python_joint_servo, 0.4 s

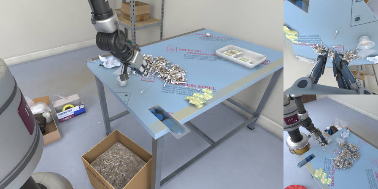R joints -3 61 108 -22 -33 4, 619 79 762, 64 24 -73, -37 93 -2, 22. Torso joints 41. Camera 223 -502 1157, 44 67 -60, 83 -56 -2
arm.servo_j([-0.044, 1.063, 1.890, -0.392, -0.573, 0.076])
arm.gripper.move(0.022)
torso.move(0.041)

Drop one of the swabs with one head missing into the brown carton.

arm.servo_j([-0.044, 1.076, 1.884, -0.393, -0.579, 0.102])
